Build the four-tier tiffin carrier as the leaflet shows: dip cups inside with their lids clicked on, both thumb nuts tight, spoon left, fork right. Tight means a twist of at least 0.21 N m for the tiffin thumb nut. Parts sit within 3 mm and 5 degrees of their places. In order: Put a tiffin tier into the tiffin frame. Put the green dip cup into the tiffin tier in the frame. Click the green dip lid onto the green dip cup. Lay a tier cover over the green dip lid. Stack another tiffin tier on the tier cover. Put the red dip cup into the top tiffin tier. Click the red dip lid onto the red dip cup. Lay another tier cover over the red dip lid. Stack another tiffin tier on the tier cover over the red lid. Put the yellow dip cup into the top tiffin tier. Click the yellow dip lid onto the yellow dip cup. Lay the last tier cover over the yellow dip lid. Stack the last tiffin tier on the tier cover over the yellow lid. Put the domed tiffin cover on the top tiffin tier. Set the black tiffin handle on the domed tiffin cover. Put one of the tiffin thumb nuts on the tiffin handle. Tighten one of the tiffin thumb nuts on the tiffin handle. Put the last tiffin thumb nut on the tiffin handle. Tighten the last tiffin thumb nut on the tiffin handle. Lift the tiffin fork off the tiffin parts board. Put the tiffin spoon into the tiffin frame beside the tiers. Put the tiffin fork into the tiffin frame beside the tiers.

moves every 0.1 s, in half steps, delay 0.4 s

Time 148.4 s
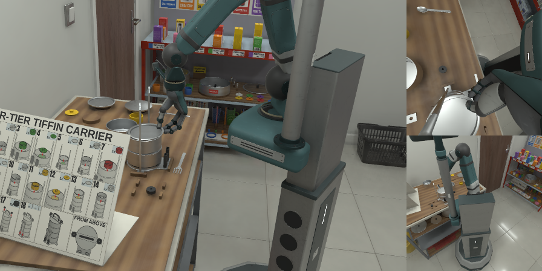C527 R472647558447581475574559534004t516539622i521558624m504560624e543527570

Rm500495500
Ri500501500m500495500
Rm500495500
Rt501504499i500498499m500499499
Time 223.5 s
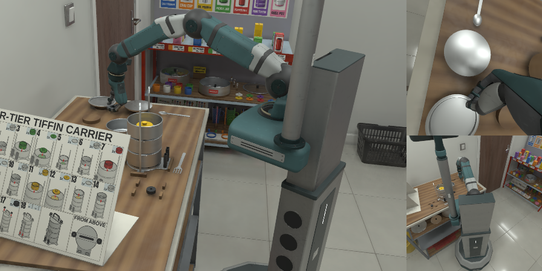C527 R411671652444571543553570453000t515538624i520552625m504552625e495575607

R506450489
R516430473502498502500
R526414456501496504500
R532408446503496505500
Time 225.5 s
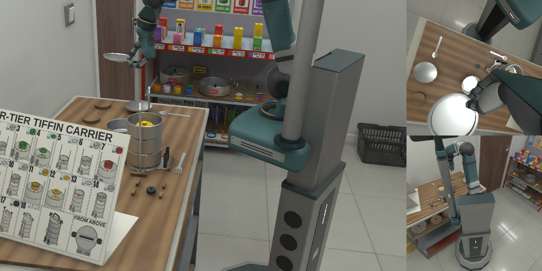C527 R442607601431564535551576461000t515538624i520552625m505552625e544527578

R559462408499482494500
R561474407499478494500
R563488407500474492500
R562510409503472488500
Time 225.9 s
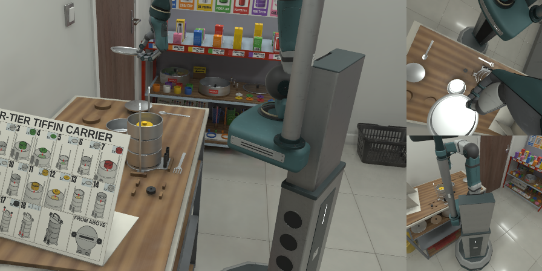C527 R453596584429564527555576465000t515538624i520552625m505552625e559524574

R559534415503470486500i500492497
R550564429505468487500
R540584445505470487500
R530596464505474487500
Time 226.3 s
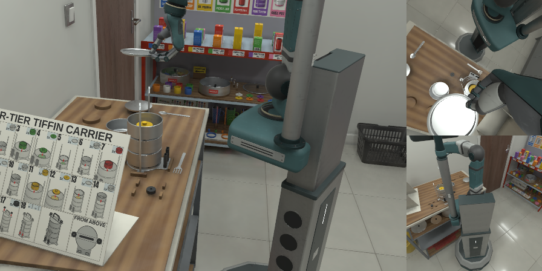C527 R466591566428568516563573474000t515538624i520552625m505552625e570524574

R519596478505478487500
R512590490504482491500
R509580498504486493500
R505570503503488495500
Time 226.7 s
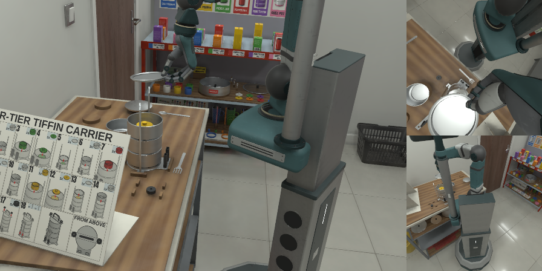C527 R476608552434575502575566492000t515538624i521553625m505552625e570524575

R501558504501492494500
R502536502501496496500
hold
R502500500
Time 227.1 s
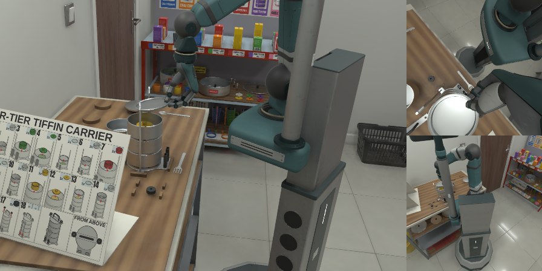C527 R478624551438578498578562502000t515538624i521553625m505552625e564524573

hold
hold
hold
hold
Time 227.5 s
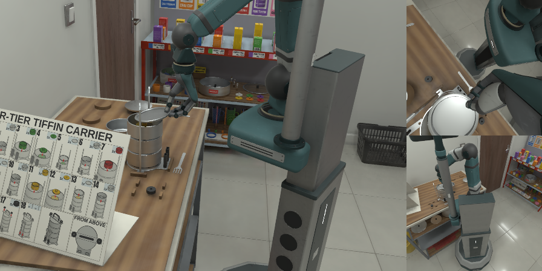C527 R479630551440580497580560504000t515538624i521553625m505552625e559524572

R487504501499500506500t499514495
R473508500496500511500
R471510500496500511500
R478510499498500510500
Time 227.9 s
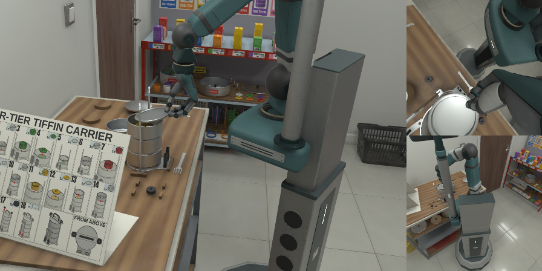C527 R479630551440580497580560504000t515538624i521553625m505552625e559524572

R488512499
R496514501
hold
hold
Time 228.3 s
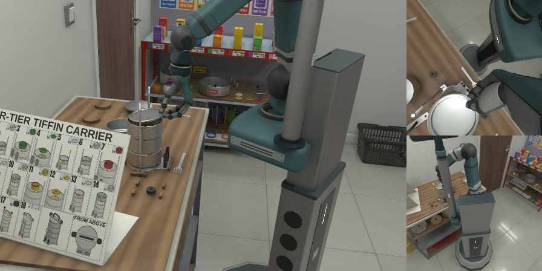C527 R473632551435575495575566503000t515538624i521553625m505552625e557524571

hold
hold
hold
hold
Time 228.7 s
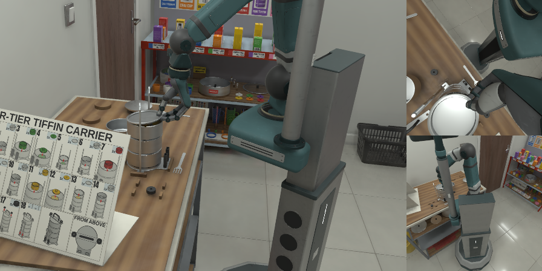C527 R473634551434575495575566503000t515538624i521553625m505552625e555525571

hold
R500500500500500498500
R500502500501502496500
R500502500501502496500
R500502500501500496500t500511497i500494498m500496498
Rt500504499i500498499m500498499
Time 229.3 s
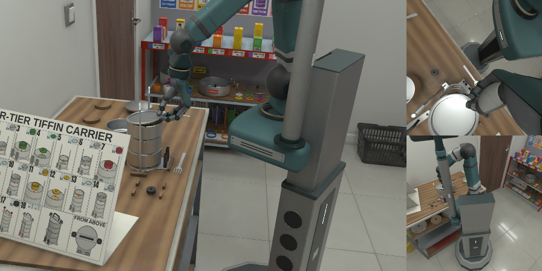C527 R473634551434575495575566503000t515538624i521553625m505552625e555525571

Rt500499500i500501500m500501500
Rt500497500i500503500m500503500
Rt500495500i500505500m500505500
Rt500490500i500511500m500511500
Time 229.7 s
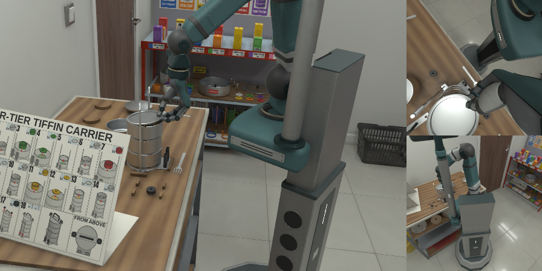C527 R473634551436577496577564503000t515538624i521553625m505552625e554525570

Rt500493500i500513500m500510500
R500500502i500513500m500509500
Rt501500500i500511502m499506501
Ri500500501m500501500
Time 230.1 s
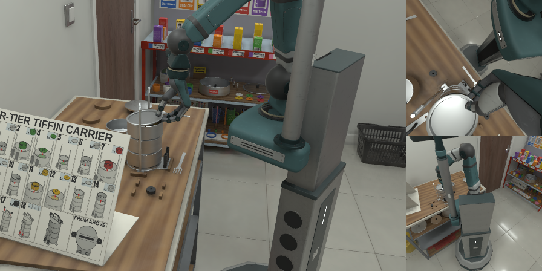C527 R473634551436577496577564503007t514534625i521556625m505556625e554525570

Ri500496501m500499500
hold
hold
hold
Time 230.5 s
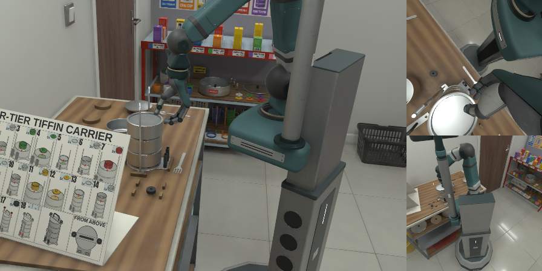C527 R472634551436577496577564503024t515529625i521570625m504566625e554525570

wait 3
R506500499
R512498501
R516490501500498500500
R520482502
